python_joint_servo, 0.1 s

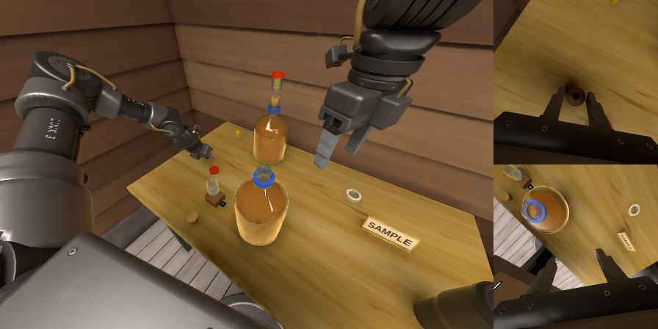R joints 144 7 -101 104 -71 50 -39, 396 -38 1135, 1 0 -100, 77 -64 1, 70. L joints -66 133 30 100 -26 -12 137, 615 429 796, 50 0 -86, -1 -100 0, 38. Torso joints 628. Base. Camera 126 30 1328, 66 26 -70, 37 -93 0
right.servo_j([2.517, 0.128, -1.767, 1.821, -1.234, 0.880, -0.688])
right.gripper.move(0.070)
left.servo_j([-1.146, 2.320, 0.520, 1.738, -0.452, -0.217, 2.385])
left.gripper.move(0.038)
torso.move(0.628)
base.move(0.000, 0.000, 0.000)

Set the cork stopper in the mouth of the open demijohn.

left.servo_j([-1.144, 2.320, 0.520, 1.738, -0.453, -0.215, 2.385])
left.gripper.move(0.004)
